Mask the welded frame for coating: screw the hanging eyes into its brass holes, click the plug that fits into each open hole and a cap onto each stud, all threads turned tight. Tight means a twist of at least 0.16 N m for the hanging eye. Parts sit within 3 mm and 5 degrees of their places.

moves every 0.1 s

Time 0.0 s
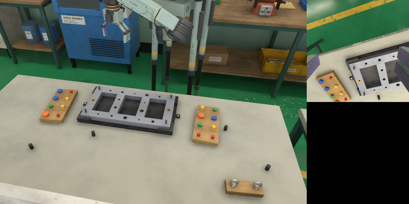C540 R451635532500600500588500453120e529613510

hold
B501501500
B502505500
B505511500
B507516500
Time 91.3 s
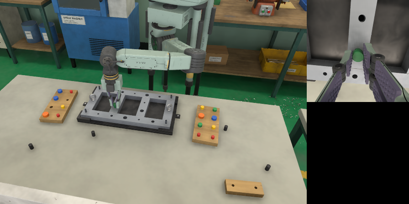C540 R453684463500600500600500491018e542633474

R500509500
R500509500
R500509500
R500511500
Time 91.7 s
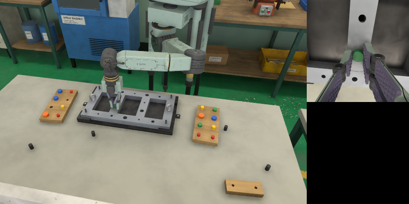C540 R453686463500600500600500491018e542634474

R500514500
hold
hold
R500506500
R500499500
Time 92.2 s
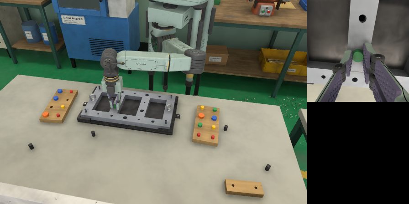C540 R453686463500600500600500491018e542634474

R500498500
hold
hold
R500497500500500500510
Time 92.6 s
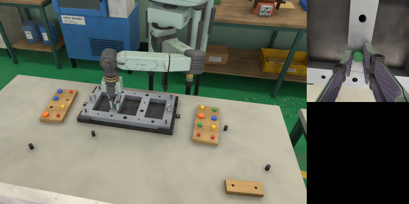C540 R453686463500600500600500491018e542634474

hold
hold
hold
hold
R500501500
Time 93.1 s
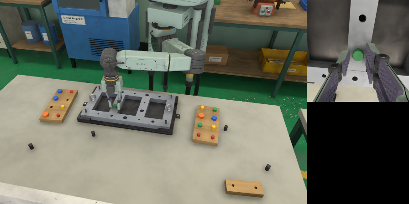C540 R453685463500600500600500491028e542633474

R500496500
R498488500
R489483498500500500503
R476485496
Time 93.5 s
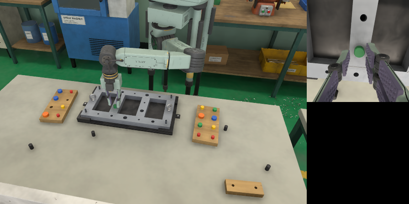C540 R451681462500600500600500491029e540631474

R462490493
R453494491
R450497491
R447498491
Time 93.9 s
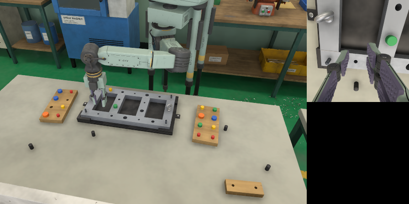C540 R433678459500600501600500491031e522629470

R448500491
R447501491
R448503491
R448505490
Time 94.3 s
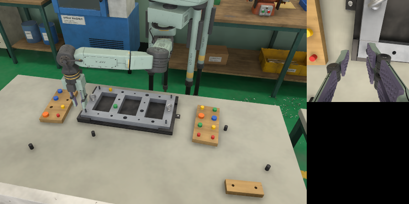C540 R411678455500600501600500491031e499630470

R449507490
R449508491
R457511492
R470513495
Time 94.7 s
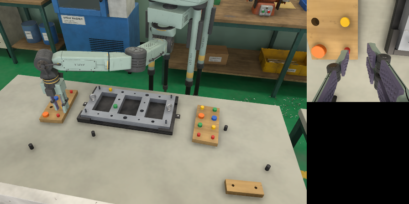C540 R391681452501600501600500491031e477633476

R484511496
R494506498
hold
R500500500
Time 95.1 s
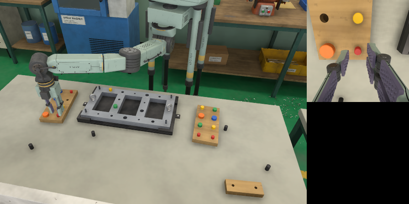C540 R387684451500600500600500491031e472635478

hold
R500505500
R500513499
R500517499500500500469
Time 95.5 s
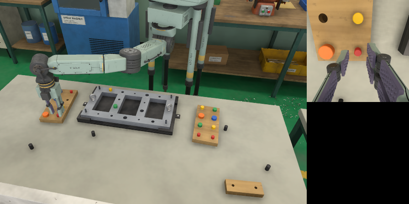C540 R387686451500600500600500491031e473636478

R500512500
R500505500
hold
R500501500
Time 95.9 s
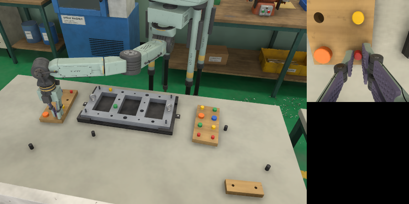C540 R387690451500600500600500491014e473637477

hold
hold
hold
hold
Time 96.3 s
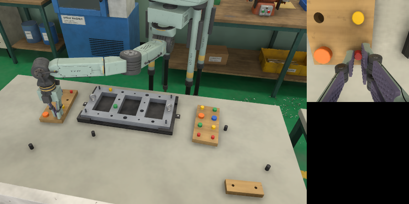C540 R387690451500600500600500491012e473637477

R500490500
R503479500
R514472500
R527474500
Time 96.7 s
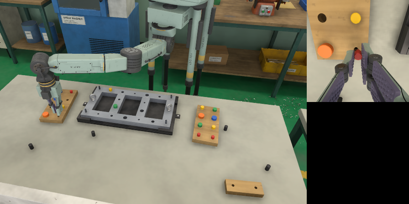C540 R389683451500600500600500491012e475634477

R541479500
R552485500
R556490500
R558493500
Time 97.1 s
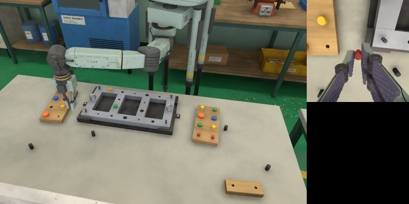C540 R409676451499600499600501491012e496629471

R557497500
R555500501
R543505500
R529508500
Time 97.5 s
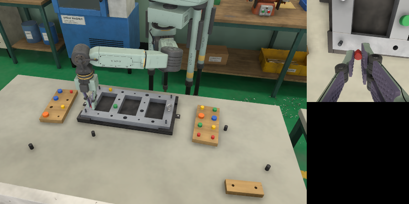C540 R430675451499600499600501491012e518629470

R515507500
R505503500
hold
hold
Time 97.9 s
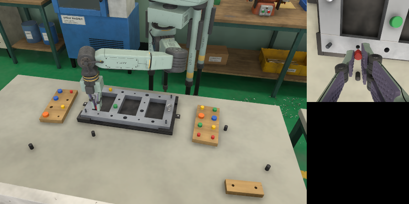C540 R434677451500600500600500491012e522629470

R500508500
R500515500
R500517500
R499514500
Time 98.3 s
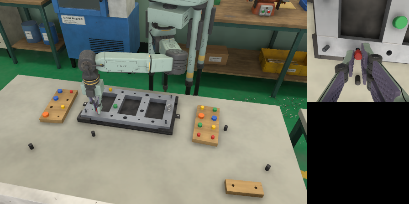C540 R434682451500600500600500491012e522632469

R499511500
R500510500
R500509500
R500509500
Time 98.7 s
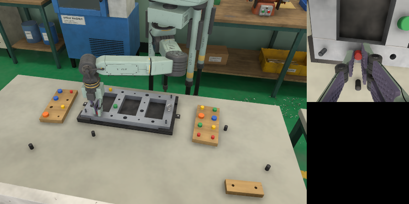C540 R434686451500600500600500491012e522634469

R500512500
R500515499
hold
R500514499
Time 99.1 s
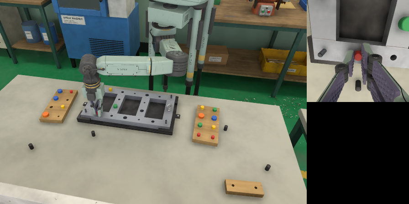C540 R434686451499600500600501491011e522634469

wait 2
R500506499
R500499499
R500498499
hold
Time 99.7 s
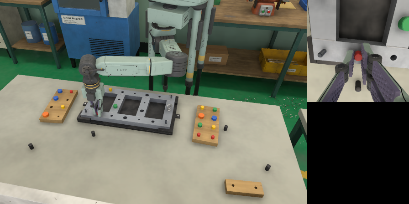C540 R434686451500600500600500491011e522634469

hold
R500498500500500500510
R500498500500500500509
R500498500
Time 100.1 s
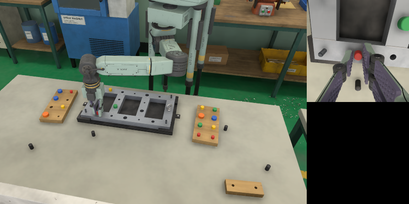C540 R434686451500600500600500491020e522634469

hold
R500498500500500500519
R499489501
R496480502
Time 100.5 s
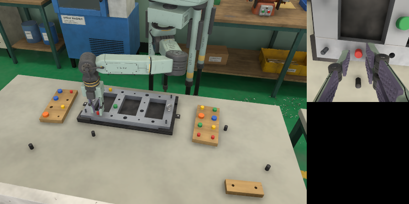C540 R433683451499600500600501491032e522633469

R484476508
R472479515
R460485521
R456492524
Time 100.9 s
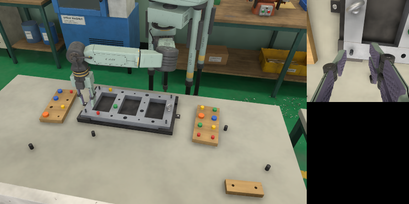C540 R423675456500600500600500492040e512628470

R453497525
R453501525
R453504525
R453506525
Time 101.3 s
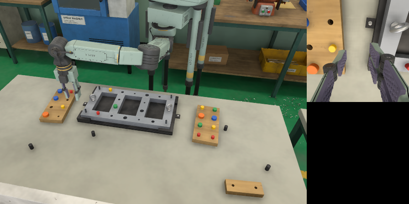C540 R404675467500600500600500492040e493627472

R453507525
R454510524
R456512523
R458515522
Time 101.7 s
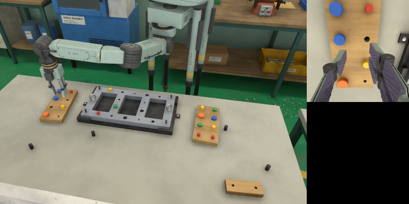C540 R384679477500600501600500491040e473630479

R470515516
R481514510
R492508504
R497503501
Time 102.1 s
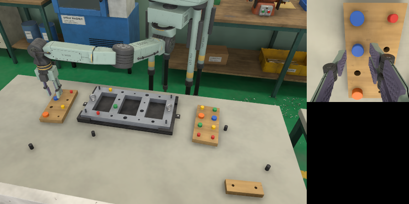C540 R375684482500600500600500492040e464633483

hold
hold
R501509500
R501517500500500500460
R500516500
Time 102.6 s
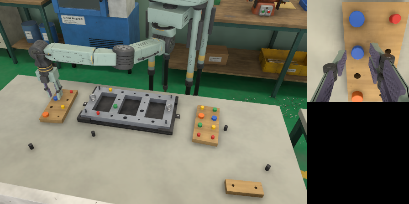C540 R375687482500600500600500491040e465634482

R500508500
R500502500
hold
hold
